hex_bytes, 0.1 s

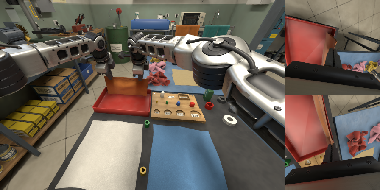R -11 301 516, 4 94 34, 10 -34 93, 2. L -180 302 533, 4 94 34, 10 -34 94, 2. Base. Head 0 39. Camera 438, 0 63 78, 100 0 0

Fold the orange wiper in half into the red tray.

800800800800800800FE5800800800800800800FFF800800800800800
